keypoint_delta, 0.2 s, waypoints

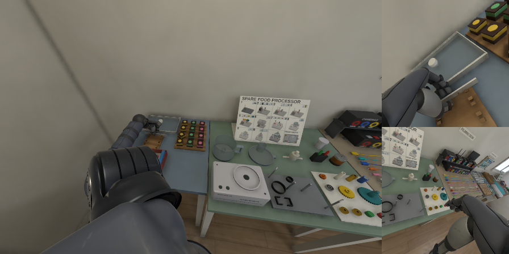R 489 307 78, 0 100 0, 81 0 59, 96, tips 15 -12 123, 21 106 124, 4 106 125, -13 107 122, -28 104 102. L -251 630 648, 0 100 0, -15 0 -99, 14, tips 15 -33 124, 24 -61 125, 6 -62 125, -10 -40 66, -21 -40 59. Base. Head 54 41. Camera 659, 0 66 75, 100 0 0

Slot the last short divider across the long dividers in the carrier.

R500500500t500500500 L500500500501499504499499495t500497500i499504500m500504500r500500499l500500500 B500500500 E500500
